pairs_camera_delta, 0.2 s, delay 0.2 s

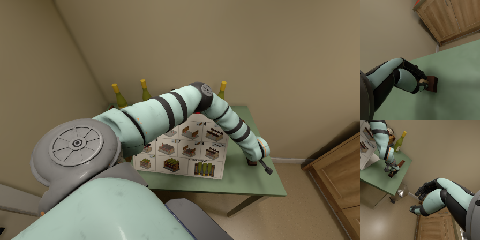R 422 190 206, 2 69 73, 33 -69 64, 26, tips 12 20 105, 20 59 105, 6 59 105. L 356 186 639, 2 68 73, -78 46 -42, 7, tips 12 -29 104, 20 -46 106, 5 -50 105. Base. Head 42 46. Camera 639, -2 -68 -73

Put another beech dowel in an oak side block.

R: position x=+0 y=+0 z=+0 grip=+1 thumb thumb_x=+0 thumb_y=-1 thumb_z=+0 middle middle_x=+0 middle_y=+1 middle_z=+0 | L: position x=-1 y=-9 z=-9 grip=-7 thumb thumb_x=+2 thumb_y=-13 thumb_z=-4 index index_x=-1 index_y=+3 index_z=-2 middle middle_x=+0 middle_y=+7 middle_z=-2 | base forward=+0 left=+0 turn_left=+0.0 | head pan=-0.1 tilt=+0.0
